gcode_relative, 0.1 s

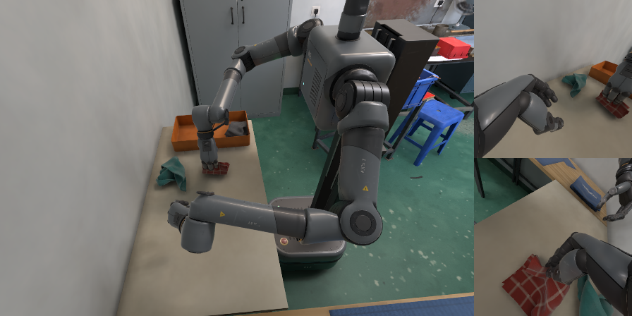R 491 56 70, 0 -19 -98, -6 98 -19, 0, tips 16 38 124, 24 49 125, 6 49 126, -13 47 121. L 543 308 142, -19 -61 -77, -96 29 1, 34, tips 16 -21 124, 26 -72 124, 6 -72 125, -15 -72 121. Base. Camera 376 719 780, 2 -70 -71, -100 2 -4

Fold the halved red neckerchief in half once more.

T1 G91 G1 X-0.1 Y-1.3 Z-0.9 A-0.9 B-0.2 C0.0 S0.2
T2 G91 G1 X0.0 Y0.0 Z0.0 A0.0 B0.0 C0.0 S33.5
